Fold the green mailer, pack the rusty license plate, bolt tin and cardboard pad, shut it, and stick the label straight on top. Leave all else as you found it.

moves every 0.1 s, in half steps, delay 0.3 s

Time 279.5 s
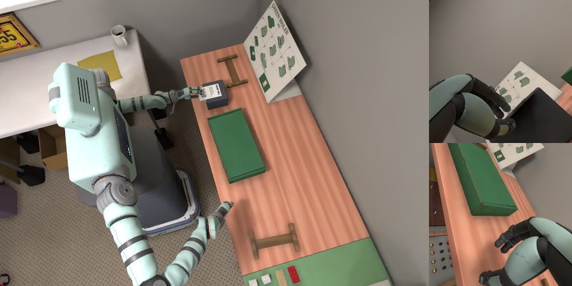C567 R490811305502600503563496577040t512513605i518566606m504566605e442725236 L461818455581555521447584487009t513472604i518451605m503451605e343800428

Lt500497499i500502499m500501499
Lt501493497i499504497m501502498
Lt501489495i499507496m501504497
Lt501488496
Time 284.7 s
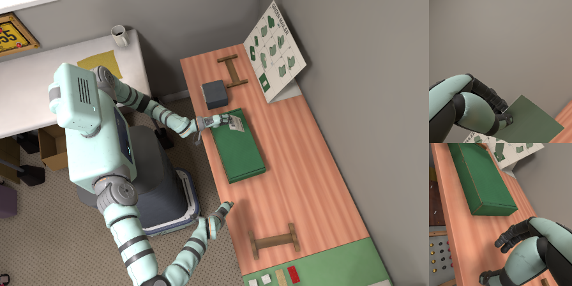C567 R490811305502600503563496577040t512513605i518566606m504566605e442725236 L498791399575562524439578491000t513465603i517457605m504456605e395800433

Le508496500
L498496501
hold
R501496511498492501500 L493504502496498499500t500494498m500504498
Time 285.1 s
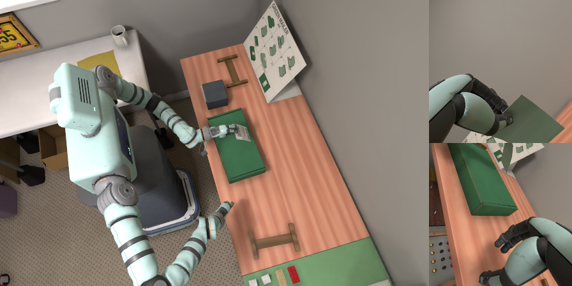C567 R490811305502600503563496577040t512513605i518566606m504566605e442725236 L504792389575561524438578492000t513465603i517457605m504456605e407795432

R511496532491474502500 L484522497488492497500
R520494554487462502500 L480534496487490496500
R522490562489464503500 L484534497490492497500
R525490572493472502500 L488528499494496498500
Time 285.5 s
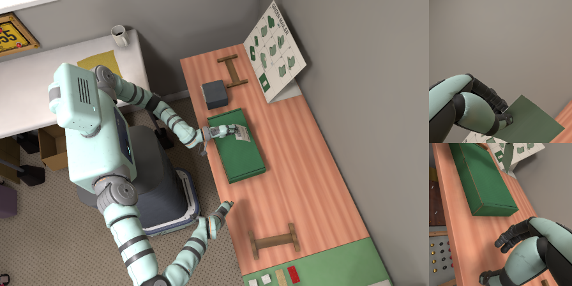C567 R490811307501600501559498581040t512513605i518566606m504566605e446725238 L503794389575562524439579489000t513465603i517457605m503456605e405797430

R529490586493480502500 L490524499
R534488593494482500500 L488524499
R534488591496484501500 L482526497
R533490589496484501500 L476528495
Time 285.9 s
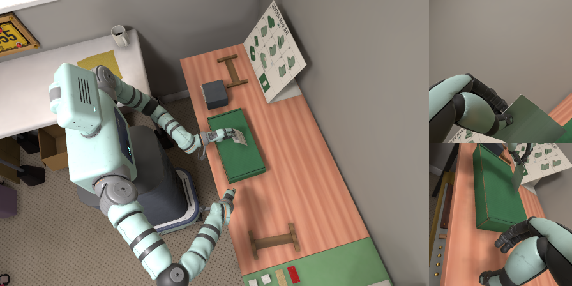C567 R496810321500600494538506593040t512513605i518566606m504566605e459729249 L500801388575562523441579481000t513466603i517457605m503457604e402799428

R534490593496484501500 L476528495
R533490595496484501500 L480530496
R531490586496484501500 L484530497
R526490574494478500500 L486528498
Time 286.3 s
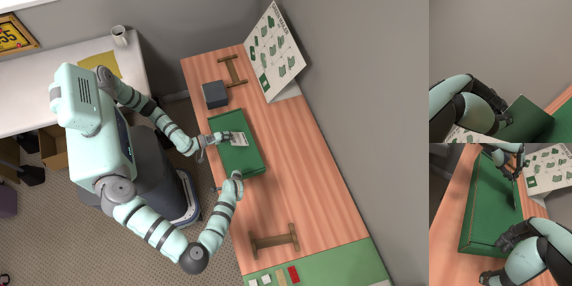C567 R503808339499600490527510596040t512513605i518566606m504566605e469733260 L497807387575562523441579481000t513466603i517457605m503457604e399800427

R520492562490466499500 L488528497
R511496557489462501500 L490522497
R500504565491472502500 L494510500
R488512571496484501500e509510577 L498500501
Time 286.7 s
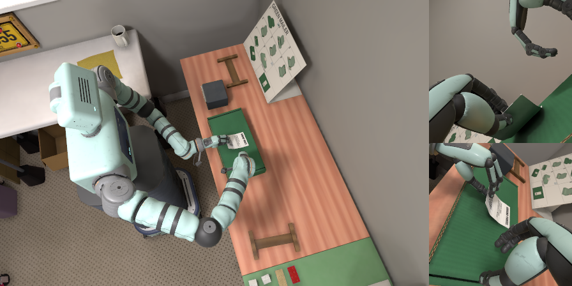C567 R511807357499599486512514598040t512513605i518566606m504566605e478737279 L494814386575562523441579481000t513466603i517457605m503457604e397801427

R476518574498494499500
R471524571
R475528557
R481530536
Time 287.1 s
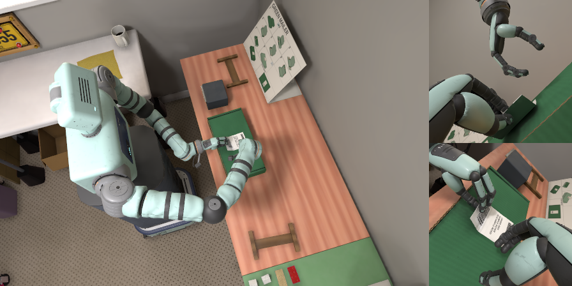C567 R512808371501598480490520597040t512513605i518566606m504566605e482740297 L493818386575562523441579481000t513466603i517457605m503457604e396801426

R487532517
R493530504
R496526499
R499520498
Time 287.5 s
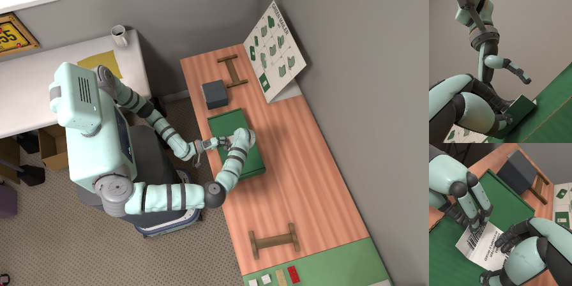C567 R507815384502598479490521597040t512513605i518566606m504566605e481744308 L493817386575562523441579481000t513466603i517457605m503457604e396801426

Lt499492497i500505498
Ri500503501
Ri500504501m500502501
Ri500505501
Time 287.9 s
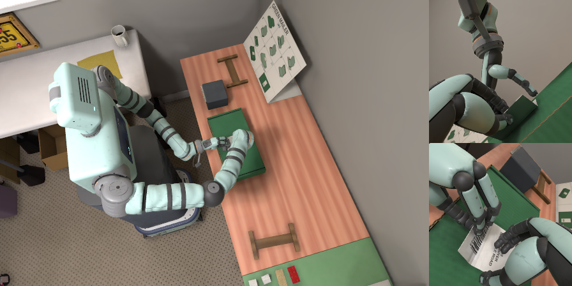C567 R506819385502598480490520598038t512513605i518563605m504564605e480747310 L493818386575562523441579481000t513466604i517457604m503457604e396801426

R500516494 Lt499495498i500503499m500502499
R500518494i500506501m500503502 L502496501t500499500i500501500m500501500
Ri500507501 Lt500501500i500499500m500499500
Rm500504502 L498496499t500502500i500498500m500498500
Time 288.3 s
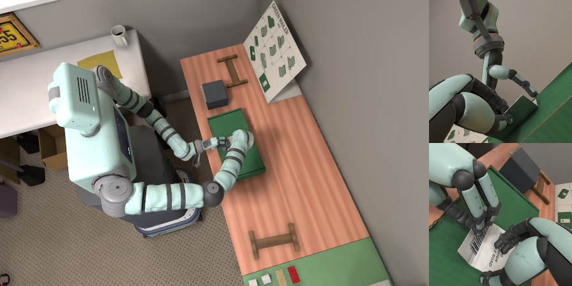C567 R506819385502598481490519598037t512513605i518563605m504564604e480748310 L493818386575562523441579481000t513466604i518457604m503457604e396801426

Ri500508502m500505502 L494494498t500502500i500497500m500497500
Ri500509502 L488494497t500502500i500497500m500497500
Ri500510501m499506502 L485492496t500507499i500492500m500491500
Ri499511501 L481490493t499512499i500487500m500487500e491502502
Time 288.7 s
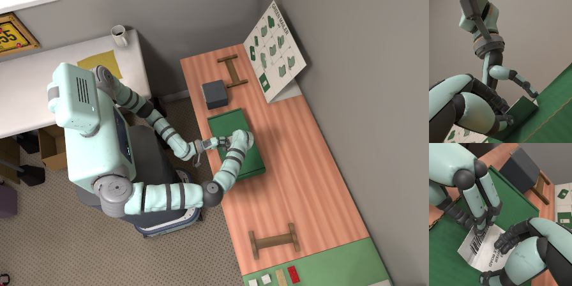C567 R506819385502598481490519598037t512513605i518562605m504564605e480748310 L493817386575562523441579481000t513468604i518456605m503456604e396801426

L476488491t498512499i500488501m500488501e489504503
Ri499512501m499507502 L472488490t499510499
Ri498513501 L472488490t499507498
Rm499508502 L474484490
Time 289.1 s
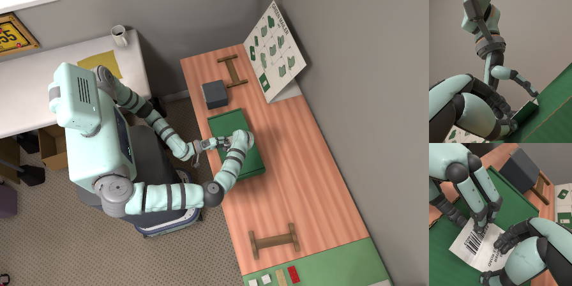C567 R506819385501598482490518598037t512513605i519562605m504564605e480748309 L491817385575562524441579481021t513479605i518446605m503445604e395802427

Ri498513500 L482486497t499499500
Ri498513500 L494494500t500495501
hold
Ri499513500m501506502
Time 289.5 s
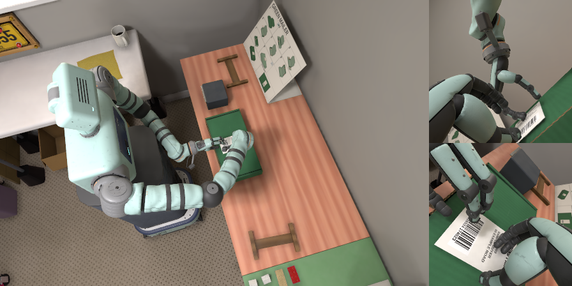C567 R506819385502598482490519598038t512513605i518564606m503565605e480748310 L486814383575561523441579481033t513486603i518441606m503441605e391803426

hold
L503498503
L501496502t500501500i500497500m500497500
L488476507t500507500i500492500m500492500
